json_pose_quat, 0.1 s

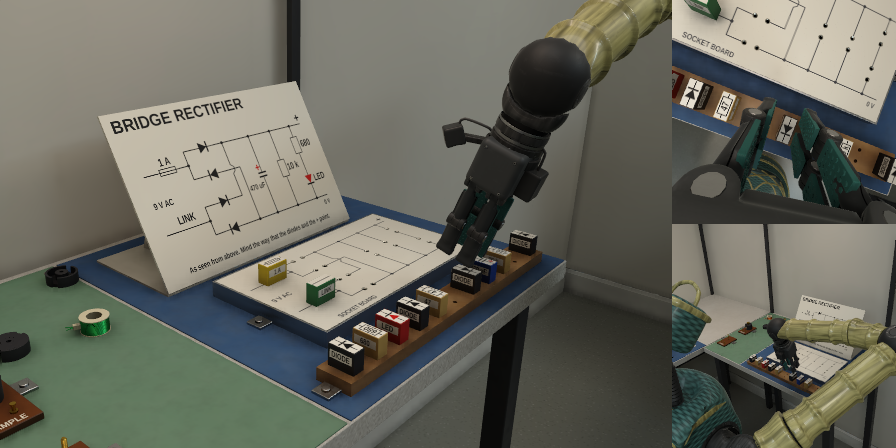R 611 11 65, 34 2 -94, 2 -100 -1, 29. Camera 273 791 410, 53 -77 -36, -82 -58 2
{"arm": {"position": [0.611, 0.011, 0.065], "rotation": [0.006, -0.985, -0.011, -0.174], "gripper": 0.029}}

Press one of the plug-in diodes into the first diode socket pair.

{"arm": {"position": [0.604, 0.003, 0.046], "rotation": [-0.006, -0.985, 0.036, -0.171]}}
